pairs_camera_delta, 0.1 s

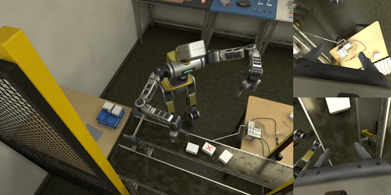R 202 278 1486, 7 59 80, -39 76 -52, 76. L 702 -37 1458, 8 60 80, 94 -32 15, 110. Base. Camera 1456, -8 -60 -80

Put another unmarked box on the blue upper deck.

R: position x=+45 y=+23 z=-15 rotation rx=-0.4 ry=+0.1 rz=-0.1 | L: position x=+0 y=+0 z=+0 rotation rx=+0.0 ry=-0.1 rz=+0.0 | base forward=+0 left=+0 turn_left=+0.0
